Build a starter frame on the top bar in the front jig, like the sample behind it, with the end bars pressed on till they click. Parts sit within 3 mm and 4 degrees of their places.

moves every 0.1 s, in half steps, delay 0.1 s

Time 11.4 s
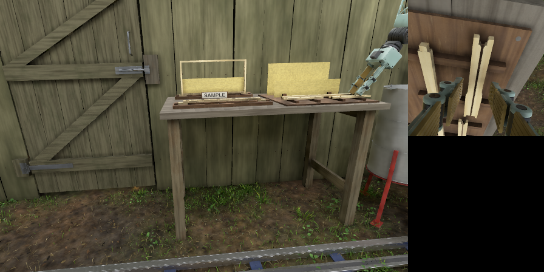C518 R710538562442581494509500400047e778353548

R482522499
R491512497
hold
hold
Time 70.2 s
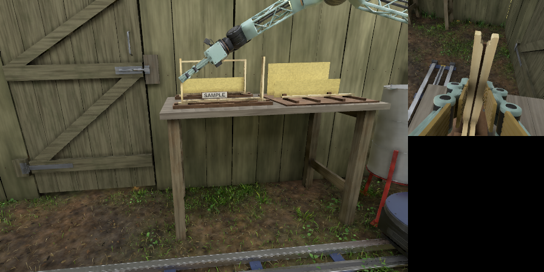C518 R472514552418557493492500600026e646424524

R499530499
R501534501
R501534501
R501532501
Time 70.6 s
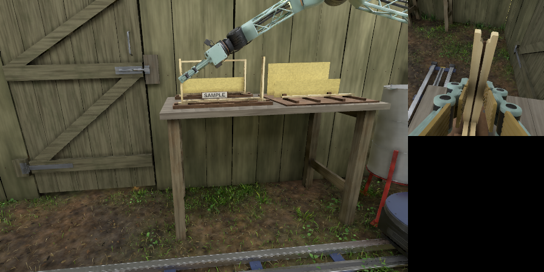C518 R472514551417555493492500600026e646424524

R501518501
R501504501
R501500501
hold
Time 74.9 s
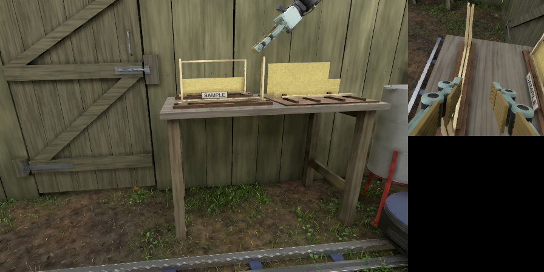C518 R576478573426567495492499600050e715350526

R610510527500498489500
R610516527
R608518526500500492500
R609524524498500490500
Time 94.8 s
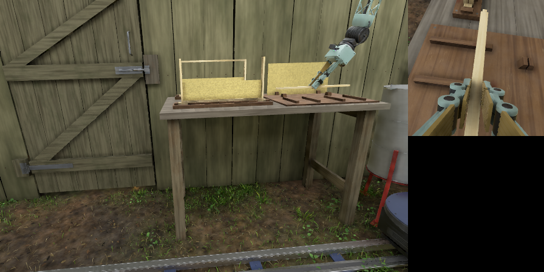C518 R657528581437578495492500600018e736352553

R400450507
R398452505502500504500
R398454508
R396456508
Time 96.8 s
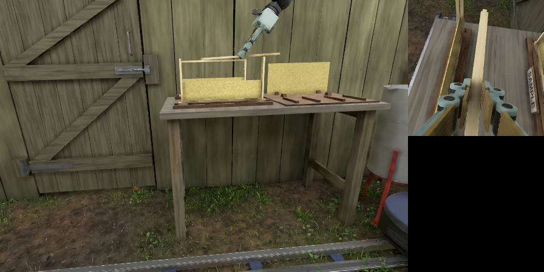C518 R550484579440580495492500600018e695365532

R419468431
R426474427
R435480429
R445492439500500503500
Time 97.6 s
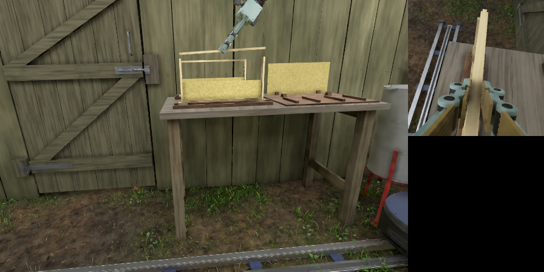C518 R525479556439579496492499600018e681372520

hold
hold
hold
R501512501
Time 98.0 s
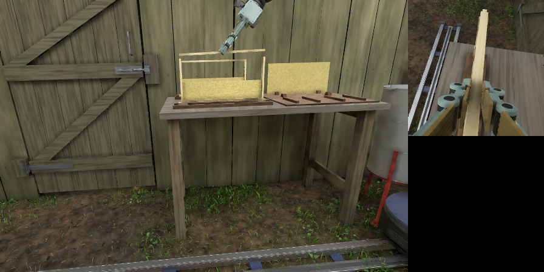C518 R525480556439579495492500600018e680373520

R501520501
R501524501
R503518500
R499512499
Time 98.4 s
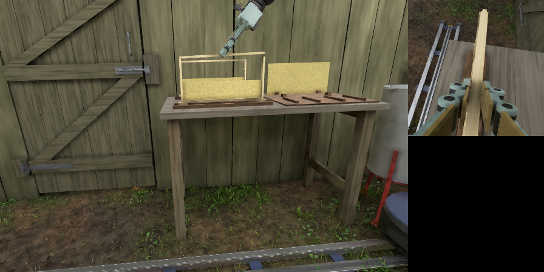C518 R525484556439579495492500600018e679374520

R496508499
R493506499
R494504500
R496504499
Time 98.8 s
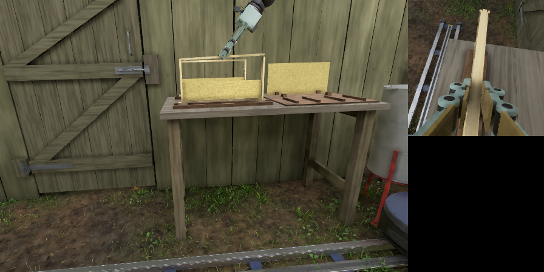C518 R524486556439579495492500600018e678375521

R499506499500500503500
R500508500500500503500
R501508501500500503500
R501508501
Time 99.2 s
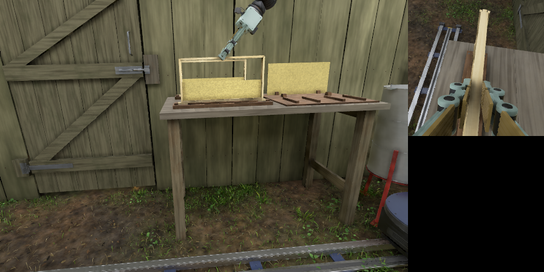C518 R524487556437577495492500600018e679375521

R503508500
R503506500
hold
hold
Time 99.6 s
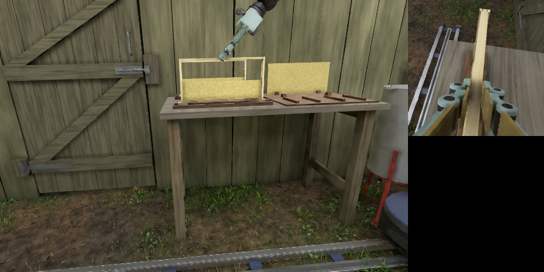C518 R525488556437577495492500600018e679375521

R500502500500500500532
hold
hold
hold
hold
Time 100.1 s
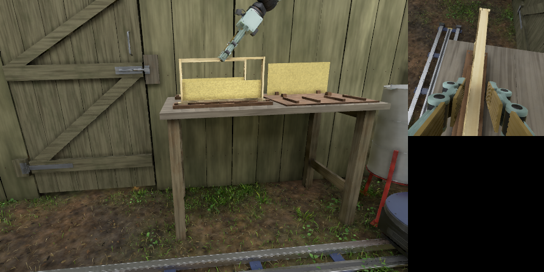C518 R525488556437577495492500600045e679375521

hold
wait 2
R506484500
R516466501
R528442502
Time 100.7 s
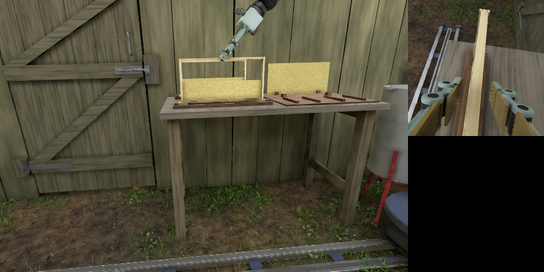C518 R525486556436577495492500600050e679374521

R534432502
R540420505
R543418505
R540426505
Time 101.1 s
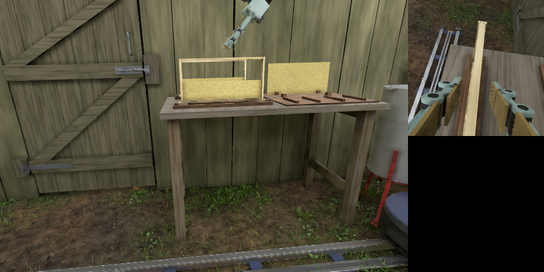C518 R533471556436577495492499600050e688366519

R533440503
R523458502
R516472501
R507488501
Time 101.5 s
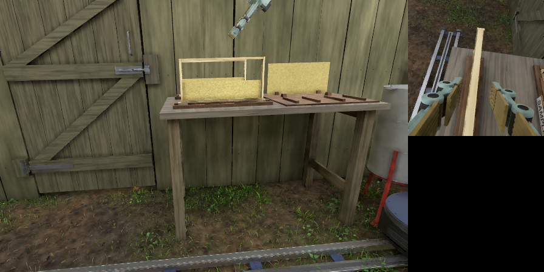C518 R539460557436577495492499600050e696359517

R503496500
hold
hold
hold
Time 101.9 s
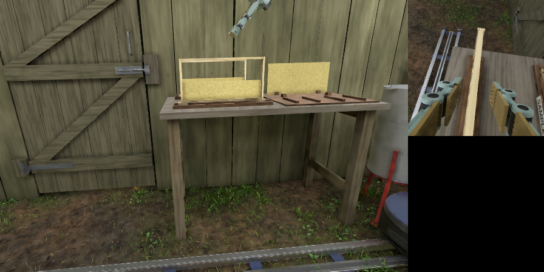C518 R540459557437577495492500600050e697358517

hold
hold
hold
hold
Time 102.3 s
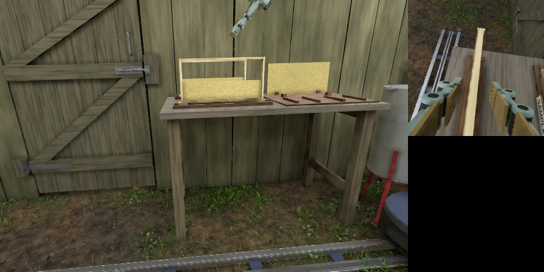C518 R540459557437577495492500600050e697358517

hold
hold
hold
hold
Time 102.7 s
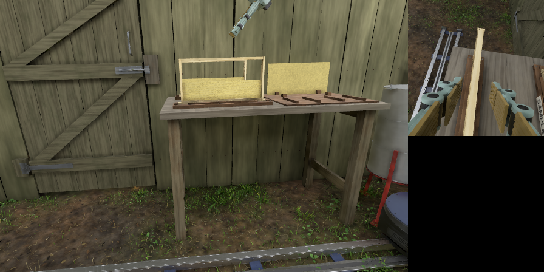C518 R540459557437577495492500600050e697358517

done
